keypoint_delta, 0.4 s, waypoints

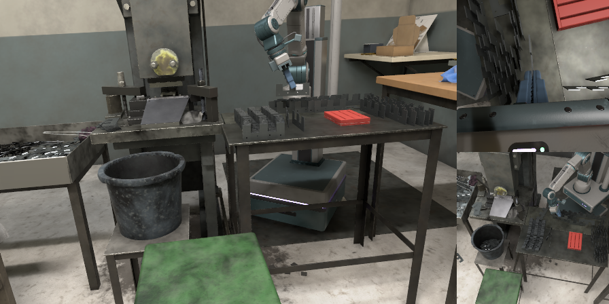R 230 169 1257, 41 91 -2, -2 -1 -100, 1. Base. Camera 983, -2 32 95, 100 5 0

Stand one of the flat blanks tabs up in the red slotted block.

R569499480495500452480500465 B500500500
